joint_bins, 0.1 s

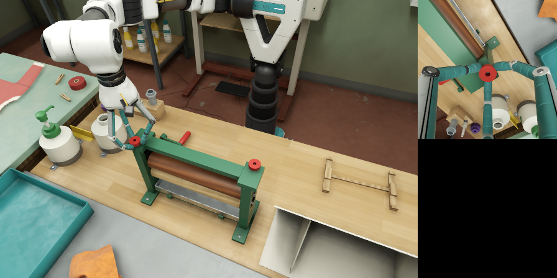R joints 107 26 -88 53 -86 102 -89, 693 -150 263, 0 0 -100, 46 -89 0, 24, tips 0 -18 199, 17 9 199, -16 10 199. Torso joints 290. Base. Camera 1041 282 830, -58 -33 -75, -45 89 -5

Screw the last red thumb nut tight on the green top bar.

128 128 128 129 128 128 174 13 128 128 128 128 128 128 129 127 128 128 128 128 128
